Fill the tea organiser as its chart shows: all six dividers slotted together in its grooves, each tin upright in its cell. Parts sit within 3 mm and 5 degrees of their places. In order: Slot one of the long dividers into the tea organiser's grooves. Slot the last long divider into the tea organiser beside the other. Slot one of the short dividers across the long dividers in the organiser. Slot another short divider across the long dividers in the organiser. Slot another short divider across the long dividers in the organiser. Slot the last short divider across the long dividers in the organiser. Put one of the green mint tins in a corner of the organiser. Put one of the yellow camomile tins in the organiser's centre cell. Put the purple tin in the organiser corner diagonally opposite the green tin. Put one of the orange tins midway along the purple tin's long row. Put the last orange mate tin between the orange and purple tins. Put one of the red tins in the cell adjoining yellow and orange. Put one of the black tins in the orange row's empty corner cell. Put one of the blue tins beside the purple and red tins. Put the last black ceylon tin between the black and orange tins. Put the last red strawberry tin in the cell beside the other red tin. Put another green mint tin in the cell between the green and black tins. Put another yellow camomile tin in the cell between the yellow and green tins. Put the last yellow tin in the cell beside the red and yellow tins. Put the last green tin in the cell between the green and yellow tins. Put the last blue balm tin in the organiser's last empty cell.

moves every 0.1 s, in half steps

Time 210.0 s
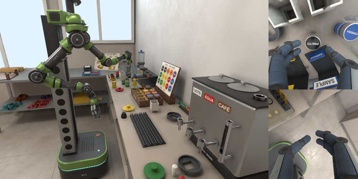C519 R428652525527578444468452418012t500485646i512514647m488514647e331568518 L484616773500600500516500599061t500540645i512462646m488461647e421574695

L497540500
L498536499
L497524498
hold
hold
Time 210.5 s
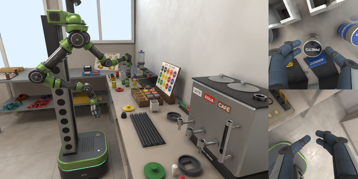C519 R428652525527578444468452418012t500485646i512514647m488514647e331568518 L483624773500600500516500599061t500540645i512462646m488461647e420575694

L498498499
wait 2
L498500499t500492500i500508500m500508500
L498502499t500488500i500512500m500512500
L498502499t500488500i500512500m500512500
L500502497t500499500i500501500m500501500
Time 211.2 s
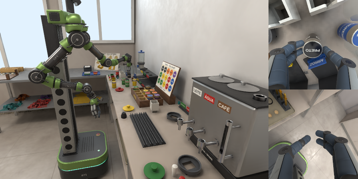C519 R428652525527578444468452418012t500485646i512514647m488514647e331568518 L483624773500600500516500599043t500530645i512471647m488470647e420575694

Lt500496499i500503499m500503499
L500496497t500489497i500507498m500507498
L498480499t500485495i500510497m500511497
L498460499i500510498
L498432499t500486496i500512497m500513497
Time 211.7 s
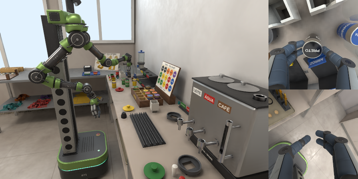C519 R428652525527578444468452418012t500485646i512514647m488514647e331568518 L484622773500600500516500599040t500528644i512471646m488471646e420575694

L500410493t500487497i500513497
L507398475500504500500
L516398449499508502500
L525420418499514502500
L532444396499518502500
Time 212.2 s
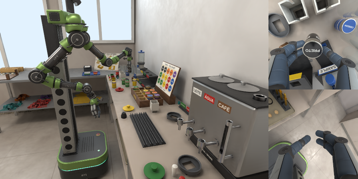C519 R428652525527578444468452418012t500485646i512514647m488514647e331568518 L486603766500600500520500598040t500528644i512471646m488471646e423574693

L536470381500522500500
L540482376500522500500
L539492374500522500500
L539494374500522500500
L538496375500522500500
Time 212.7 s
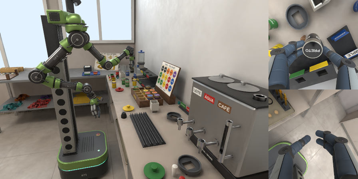C519 R428652525527578444468452418012t500485646i512514647m488514647e331568518 L495599740500600501536499593040t500528644i512471646m488471646e424581680

L540496376499522502500
L541496375499522502500
L541494375497522500500
L541494375498522499500
L538494375498522499500
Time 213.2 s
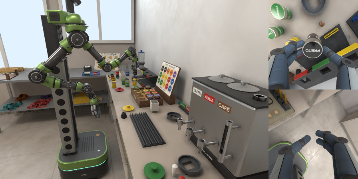C519 R428652525527578444468452418012t500485646i512514647m488514647e331568518 L504598713500600500551500586040t500528644i512471646m488471646e425584668

L538494375500522500500
L540494376500522500500
L540494376500522500500
L540496376498522499500
L541494375498522499500
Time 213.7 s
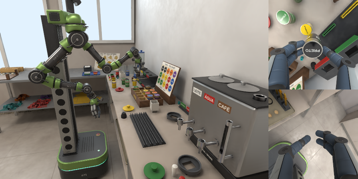C519 R428652525527578444468452418012t500485646i512514647m488514647e331568518 L513597686500600501564500577040t500528644i512471646m488471646e428584658

L540494376497522500500
L540494376500524500500
L538496375500524500500
L538496375498522499500
L540494376498522499500
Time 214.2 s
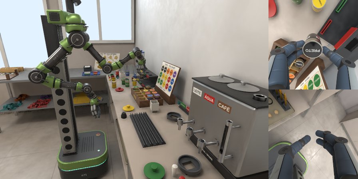C519 R428652525527578444468452418012t500485646i512514647m488514647e331568518 L522597658499600501577500564040t500528644i512471646m488471646e433582647

L540494376498522499500
L540494376498522499500
L540496376500522500500
L540494376500522500500
L540494376498522499500
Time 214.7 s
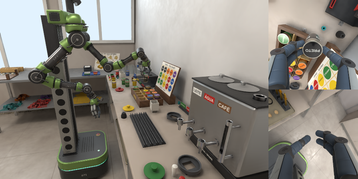C519 R428653525527578444468452418012t500485646i512514647m488514647e331568518 L531596631499600501586500551040t500528644i512471646m488471646e439575636

L538494378498522499500
L535500386498522499500
L531506398498520499500
L522518426498514499500
L511526456
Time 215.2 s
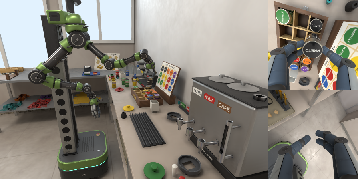C519 R428653525527578444468452418012t500485646i512514647m488514647e331568518 L539597607499600500593500537040t500528644i512471646m488471646e444567625

L503524482
hold
hold
hold
hold
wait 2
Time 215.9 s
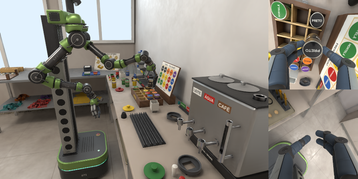C519 R428653525527578444468452418012t500485646i512514647m488514647e331568518 L540600605500600500593500536040t500528644i512471646m488471646e444567625

L498496503
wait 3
L496512502499502502500
L495528504
L495548504499500502500
L495560504499500502500
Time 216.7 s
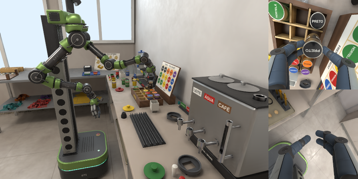C519 R428653525527578444468452418012t500485646i512514647m488514647e331568518 L539606605499600499593501536040t500528644i512471646m488471646e443568625

L496568502
L497570500
L499562502
L499552502
L498536503
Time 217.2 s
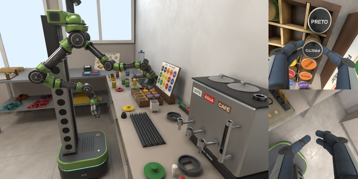C519 R428653525527578444468452418012t500485646i512514647m488514647e331568518 L539620606498600499593502536040t500528644i512471646m488471646e442570626

L496524502
L497512500
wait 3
L499502502t500493499i500506499m500506499
Lt500499500i500501500m500501500
Lt500501500i500499500m500499500
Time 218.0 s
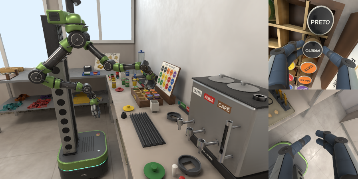C519 R428653525527578444468452418012t500485646i512514647m488514647e331568518 L539622606498600499593502535042t500529645i512470646m488470647e441570626

L497500500t500503500i500497500m500497500
Lt500504500i500496500m500496500
Lt500508500i500492500m500492500
Lt500508500
Lt500506501
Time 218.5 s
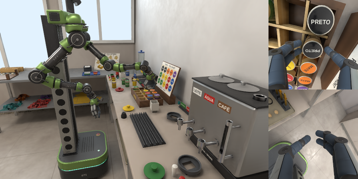C519 R428653525527578444468452418012t500485646i512514647m488514647e331568518 L539622605498600499593502536058t500538645i512463646m488463647e441570626

hold
L499494502
L499478502
L496460505
L484446523500496500500
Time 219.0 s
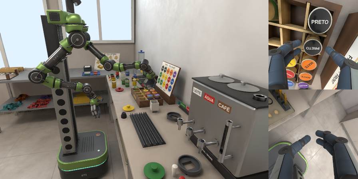C519 R428653525527578444468452418012t500485646i512514647m488514647e331568518 L539618606498600499593502536061t500540646i512462646m488462646e441570626

L473442548500490500500
L457456578500484500500
L445478601500480500500
L435494614500478500500
L433498620500478500500
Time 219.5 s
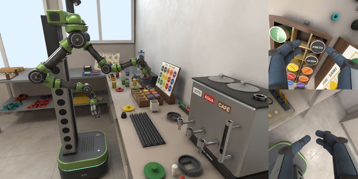C519 R428653525527578444468452418012t500485646i512514647m488514647e331568518 L529612624499600499588501547061t500540646i512462646m488462646e434579633

L433498620502478501500
L433500620502478501500
L434500618502478501500
L434500618502478501500
L434498618500478500500
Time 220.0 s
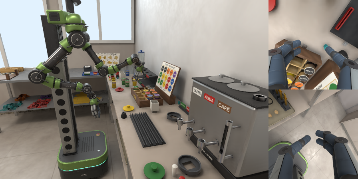C519 R428653525527578444468452418012t500485646i512514647m488514647e331568518 L515612650499600499579501561061t500540646i512462646m488462646e423588644

L434498618500476500500
L432498617502476501500
L432500617502478501500
L432500617502478501500
L434500618500478500500
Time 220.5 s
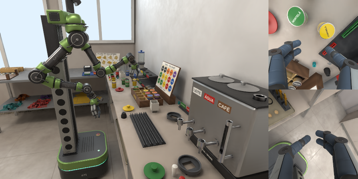C519 R428652525527578444468452418012t500485646i512514647m488514647e331568518 L501612676499600499567501574061t500540646i512462646m488462646e413593652

L434498618500478500500
L434500618502478501500
L434498618503476500500
L434498618503476500500
L434500618502476501500
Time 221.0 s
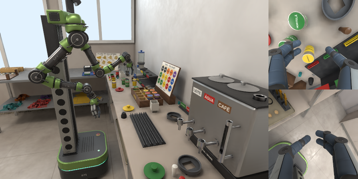C519 R428652525527578444468452418012t500485646i512514647m488514647e331568518 L487612702500600499553501585061t500540646i512462646m488462646e407595659

L435500617502478501500
L435498617502478501500
L435498617501478498500
L432496617501478498500
L432496617502478501500
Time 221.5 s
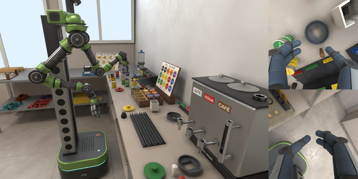C519 R428652525528578444468452418012t500485646i512514647m488514647e331568518 L473612728500600499538501592061t500540646i512462646m488462646e403595667

L434492616502478501500
L435488617502476501500
L435484617503476500500
L435480617503478500500
L435474614502478501500
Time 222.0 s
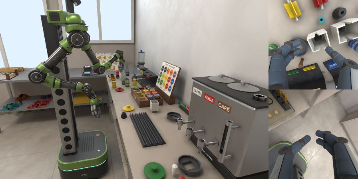C519 R428652525528578444468452418012t500485646i512514647m488514647e331568518 L459609754500600499522501598061t500540646i512462646m488462646e403592678

L438470614500478500500
L439470615500478500500
L442472617503478500500
L446476620503478500500
L450480621502476501500
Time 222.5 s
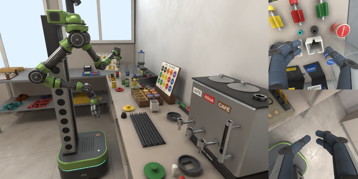C519 R428652525528578444468452418012t500485646i512514647m488514647e331568518 L446604780500600499505501600061t500540646i512462646m488462646e404584694

L455486624502476501500
L462496622503478500500
L469524602503482500500
L477552576503486500500
L487564543
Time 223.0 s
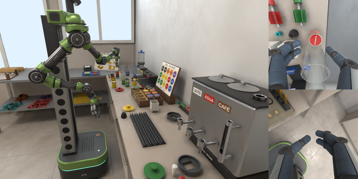C519 R428652526528578444468452418012t500485646i512514647m488514647e331568518 L439608803500600499491501600061t500540646i512462646m488462646e404572709

L494556518503496500500
L500536503
hold
L500504497500500500500
hold
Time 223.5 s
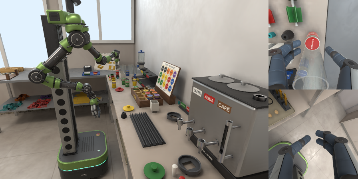C519 R428652525527578444468452418012t500485646i512514647m488514647e331568518 L439615804500600500490500599061t500540646i512462646m488462646e404572710

hold
L502508497
L502518497
L502532497
L502538497
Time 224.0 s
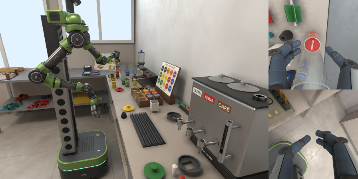C519 R428652526528578444468452418012t500485646i512514647m488514647e331568518 L439618804500600500490500599061t500540646i512462646m488462646e404572710

L500536497
L500528497
L500516497
hold
hold
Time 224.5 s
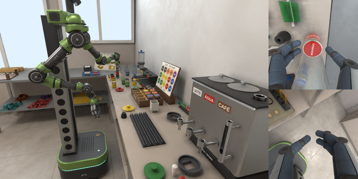C519 R428652526528578444468452418012t500485646i512514647m488514647e331568518 L439624804500600500490500599061t500540646i512462646m488462646e404572709

hold
L498498499
hold
Lt500492500i500508500m500508500
L498500499t500488500i500512500m500512500
L500502497t500488500i500512500m500512500
L500502497t500498499i500501500m500501500
L500502497t500494498i500504499m500504499
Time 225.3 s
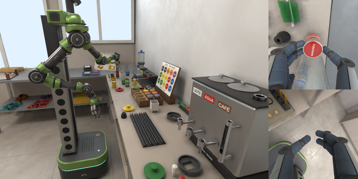C519 R428652525528578444468452418012t500485646i512514647m488514647e331568518 L439624804500600500490500599043t500531646i512471647m488471647e404572709

Lt500488496i500508498m500508498
Lt500485496i500511497m500511497
Li500511498
Lt500486497i500512498m500512498
hold
L498488499
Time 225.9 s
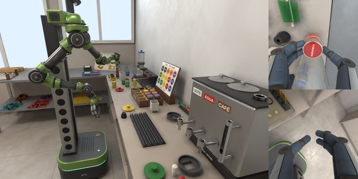C519 R428652525528578444468452418012t500485646i512514647m488514647e331568518 L439624804500600500490500599040t500529645i512472646m488472646e404572709

L498472499
L498444499
L500416497
L500384497
L500356497
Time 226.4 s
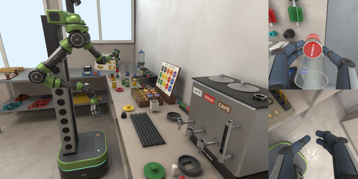C519 R428652526528578444468452418012t500485646i512514647m488514647e331568518 L439609804500600500490500599040t500529645i512471647m488471647e404571710

L505338494
L515332484
L536350462500504500500
L566382434500506500500
L594424411499510502500
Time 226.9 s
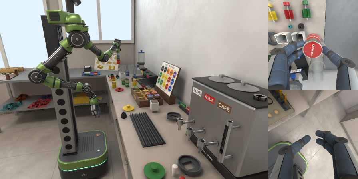C519 R428652526528578444468452418012t500485646i512514647m488514647e331568518 L447578797500600500492500600040t500529645i512471647m488471647e410564714

L615458394499512502500
L623482386499514502500
L627494381500512500500
L627498381500512500500
L626500380500514500500
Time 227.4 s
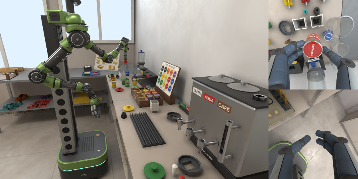C519 R428652525527578444468452418012t500485646i512514647m488514647e331568518 L475575773500600501502499600040t500529645i512471647m488471647e424565703

L625498377498514499500
L622498372498514499500
L617498368498514499500
L612498364500514500500
L605498361500514500500
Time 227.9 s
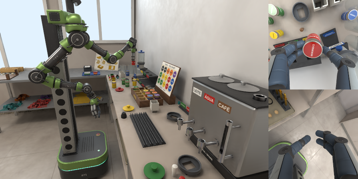C519 R428652525527578444468452418012t500485646i512514647m488514647e331568518 L501575745500600500512500599040t500529645i512471647m488471647e436565689

L598498356500514500500
L592498351498516499500
L586498346498516499500
L576498342498516499500
L568498340500516500500
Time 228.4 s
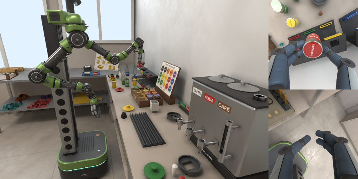C519 R428652525527578444468452418012t500485646i512514647m488514647e331568518 L520575712500600500524500597040t500529645i512471647m488471647e445564673

L560498337500516500500
L551498332500516500500
L542498331498516499500
L533498329498516499500
L525498327498516499500
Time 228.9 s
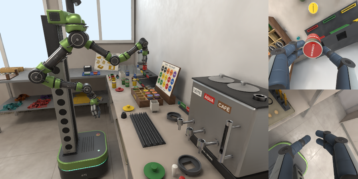C519 R428652525527578444468452418012t500485646i512514647m488514647e331568518 L531575675500600500535500594040t500529645i512471647m488471647e450563655

L515498327500516500500
L507498326500516500500
L497500326500514500500
L490500326500514500500
L482500327498514499500
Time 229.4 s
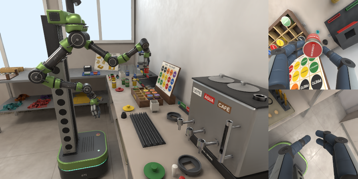C519 R428653525527578444468452418012t500485646i512514647m488514647e331568518 L532575637500600501546499589040t500529645i512471647m488471647e450562636

L476498328498516499500
L469498330497516500500
L464498331499516502500
L458498331499514502500
L455500332500514500500
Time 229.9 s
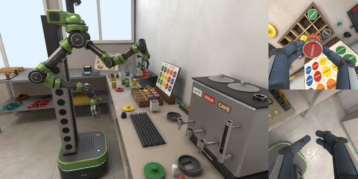C519 R428653525527578444468452418012t500485646i512514647m488514647e331568518 L525575600500600501556500583040t500529645i512471647m488471647e446560617

L454504333498514499500
L457526343498514499500
L462558362498512499500t500487497i500512496m500512496
L471590400
L483606444
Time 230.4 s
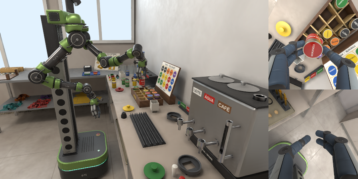C519 R428653525527578444468452418012t500485646i512514647m488514647e331568518 L517587569500600501562499578040t500529645i512472646m488472646e440558602

L491600478
L495580496
L496552502
L498524503500502500500
hold
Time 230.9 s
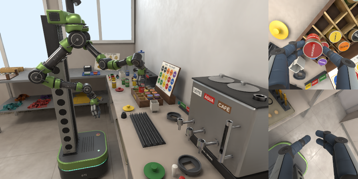C519 R428653525527578444468452418012t500485646i512514647m488514647e331568518 L517600568500600500563500578040t500529645i512472646m488472646e437562603

hold
hold
L495512504
L492528504498500499500
L492546504
L496558502
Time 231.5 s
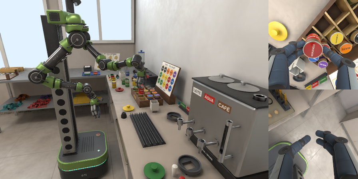C519 R428653525527578444468452418012t500485646i512514647m488514647e331568518 L516605568500600500563500578040t500529645i512472646m488472646e436564604

L496566502
L497570500
L497560500
L497548500
L499534502
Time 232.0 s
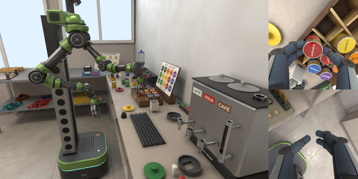C519 R428653525527578444468452418012t500485646i512514647m488514647e331568518 L516619568500600500563500578040t500529645i512472646m488472646e434566604

L498524503
L499512502
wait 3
L499502502t500493499i500506499m500506499
Lt500499500i500500501m500500501
Lt500501500i500499500m500499500
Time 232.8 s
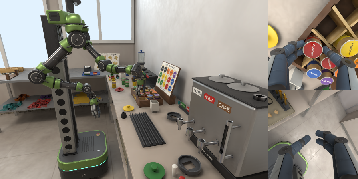C519 R428653525528578444468452418012t500485646i512514647m488514647e331568518 L516622568501600500563500578042t500530645i512471646m488471647e434566605

L497500500t500503500i500498500m500498500
L497498500t500504500i500497500m500496500
L499494502t500508500i500492500m500492500
L498490503t500508500i500492500m500492500
L498488503t500505500
